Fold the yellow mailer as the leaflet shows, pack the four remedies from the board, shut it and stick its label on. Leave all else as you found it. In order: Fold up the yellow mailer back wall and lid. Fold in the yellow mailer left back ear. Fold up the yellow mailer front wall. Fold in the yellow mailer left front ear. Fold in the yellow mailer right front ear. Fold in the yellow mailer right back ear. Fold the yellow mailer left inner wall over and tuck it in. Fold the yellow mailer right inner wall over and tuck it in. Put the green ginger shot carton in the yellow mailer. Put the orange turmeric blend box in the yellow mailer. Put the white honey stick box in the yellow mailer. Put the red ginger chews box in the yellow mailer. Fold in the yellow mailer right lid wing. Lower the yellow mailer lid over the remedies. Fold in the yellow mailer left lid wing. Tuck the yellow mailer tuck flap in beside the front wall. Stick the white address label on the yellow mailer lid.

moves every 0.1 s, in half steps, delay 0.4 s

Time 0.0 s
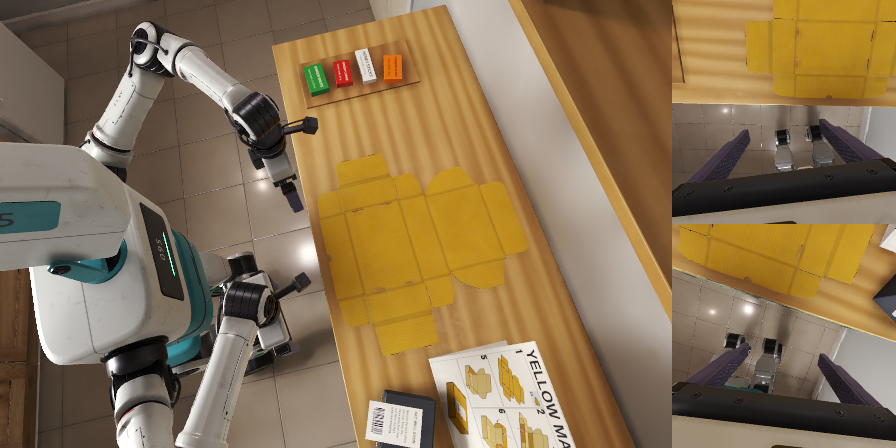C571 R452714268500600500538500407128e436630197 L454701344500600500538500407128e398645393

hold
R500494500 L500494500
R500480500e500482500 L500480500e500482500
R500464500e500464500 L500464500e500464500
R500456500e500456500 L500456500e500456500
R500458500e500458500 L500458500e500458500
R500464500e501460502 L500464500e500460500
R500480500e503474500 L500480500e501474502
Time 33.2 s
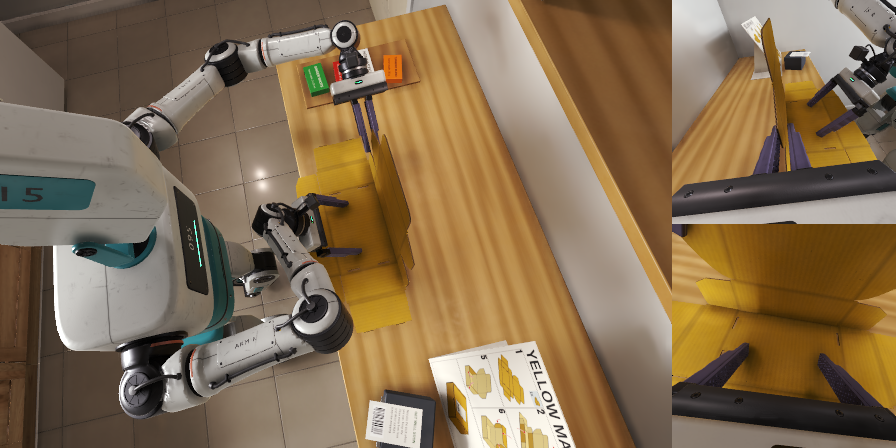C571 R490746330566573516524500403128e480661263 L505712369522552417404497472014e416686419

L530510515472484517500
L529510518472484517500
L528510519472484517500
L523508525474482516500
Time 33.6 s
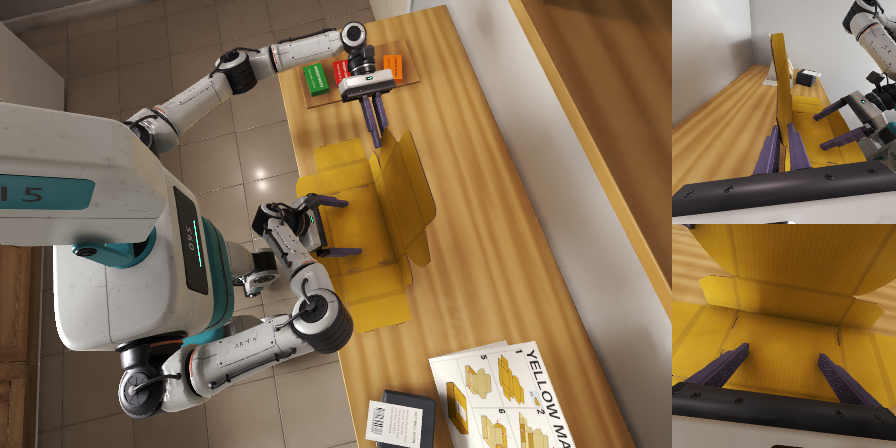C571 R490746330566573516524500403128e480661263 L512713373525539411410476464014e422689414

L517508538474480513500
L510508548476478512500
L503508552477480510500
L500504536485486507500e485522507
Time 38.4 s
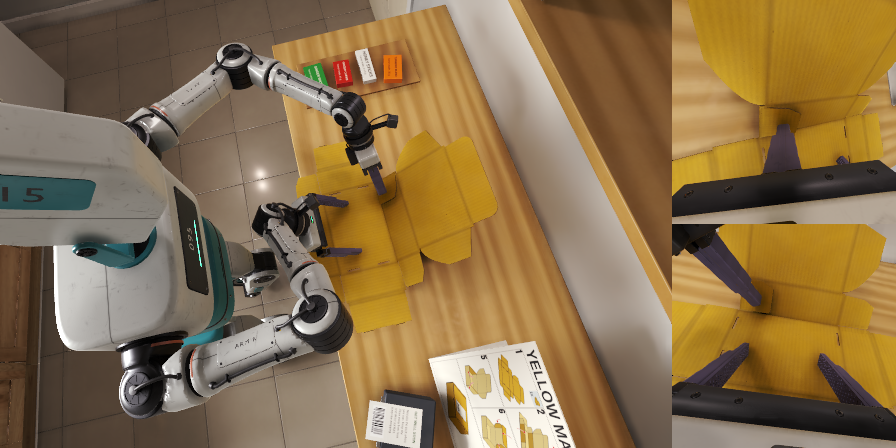C571 R490746330566573516524500403128e480661263 L511741354529589464520458411000e425682413

L487440510
L478420517e479460519
R503514500 L466420527501500502500e475458523
R502488493497502510500 L447436540505502506500e461466528
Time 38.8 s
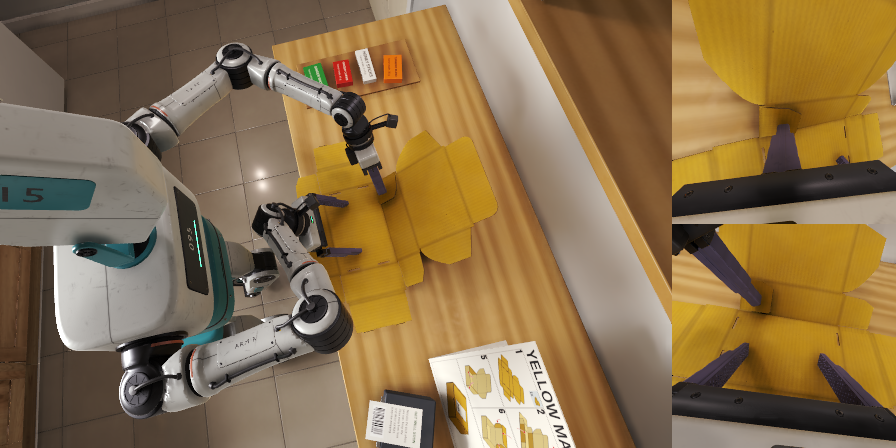C571 R490746330566573516524500403128e480661263 L510740354529589464520458411000e425682413

R506460488497504518500 L427462550509504511500e455476531
R518450493495502522500 L417476553510504513500
R526464497494502525500 L409492552512504516500
R534478504494502525500 L406502542515504516500
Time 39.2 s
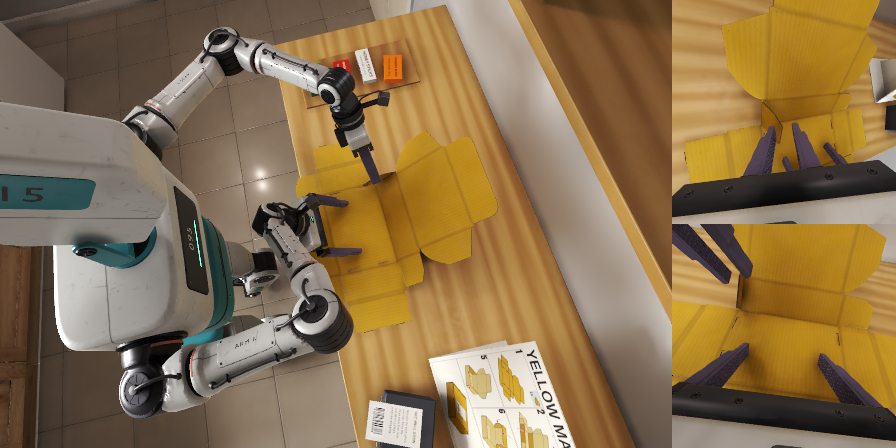C571 R490746330566573516524500403128e480661263 L506725357530589465520458411030e420675417

R535486508494500525500 L401510523517504515500
R535488508494500525500 L403518493517502512500
R535490508496500527500 L411524466516500508500
R536490507496500527500 L421530446515500506500e502492499
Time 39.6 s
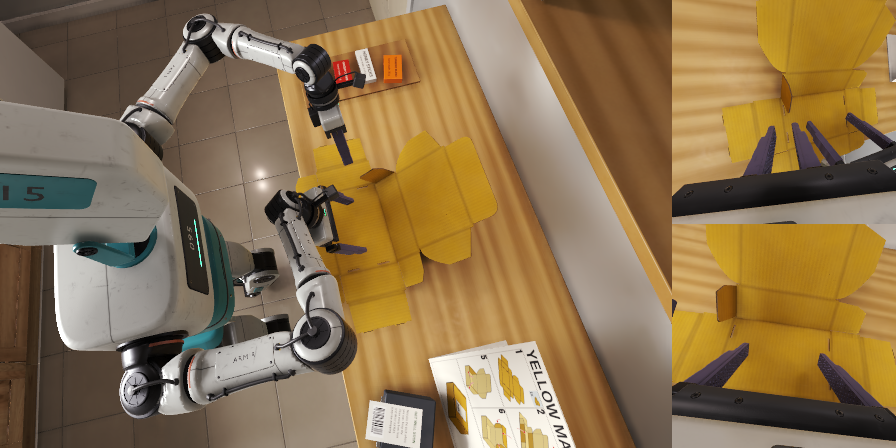C571 R494737329552585512522500402128e481655254 L485719370520594473521469407030e409671424

R536490507494500525500 L429532436513502507500
R535490508494500525500 L441532427514502504500
R536490510494498525500 L455534421513500500500
R541492513495498522500 L474534413512500498500
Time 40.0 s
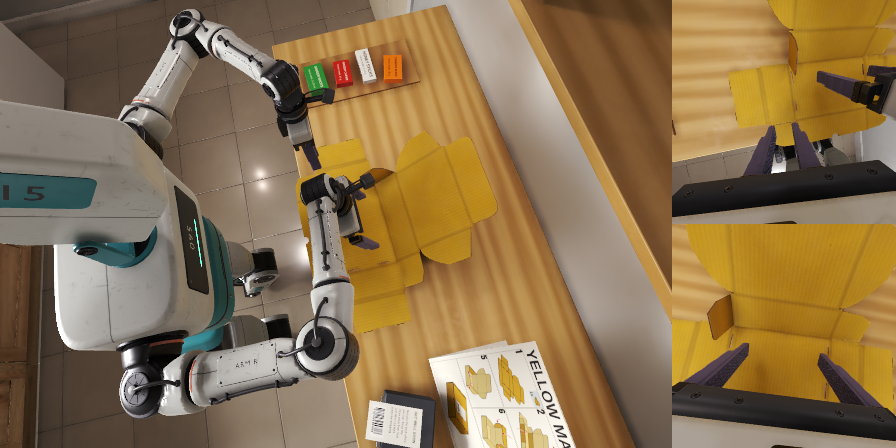C571 R501735330536593508522500402128e482657252 L467722368514598483522480404030e401670427

R544496516495500519500 L492530407509500498500
R542504520497500512500 L504530405509500495500
R537512521 L506532408508500494500
R524508514 L503534421507500489500
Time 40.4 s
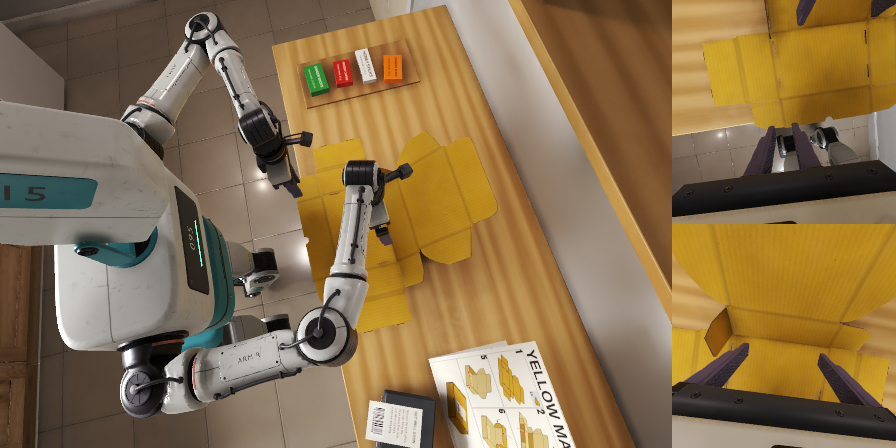C571 R510732332515599503522500403128e482660256 L453730350513599495522493403030e411669423

R509502505500502497500 L500538439506498485500e558510428
Re500498497 L493542459505500481500e538512444
L491540476505500481500
L494524489501500489500
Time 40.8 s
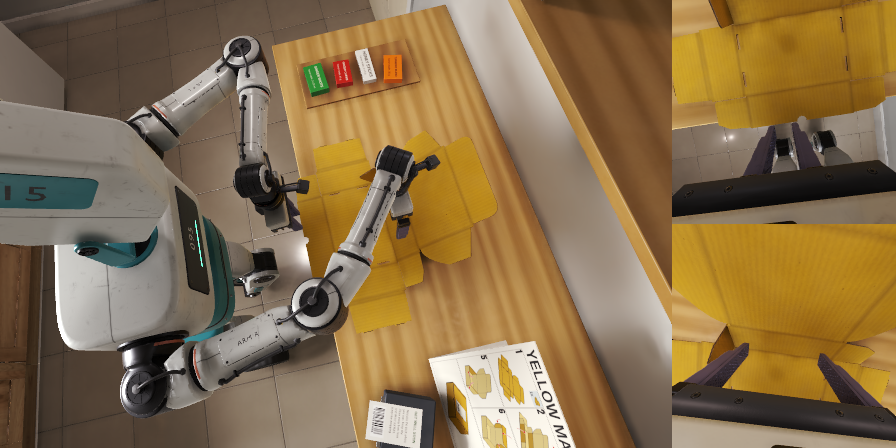C571 R518733337506600501523500403128e478665269 L454737330516599503521499402030e434670406

hold
hold
L500500500
hold
